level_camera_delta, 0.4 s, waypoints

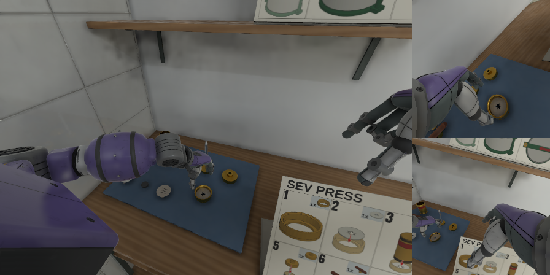R 231 168 195, -33 93 14, 40 0 91, 65, tips 15 -8 124, 15 101 125, 6 44 74, -10 40 65. L -17 476 401, 0 100 1, -63 1 -78, 75, tips 15 -2 125, 24 -92 126, 6 -92 125, -10 -41 66. Base. Camera 572, 0 59 80, 100 0 0

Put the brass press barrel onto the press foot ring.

R410574568507519512502t500499499i500501499m500500501r500500501 L432457595500461500501t500500500i500500500m500500500r500500500
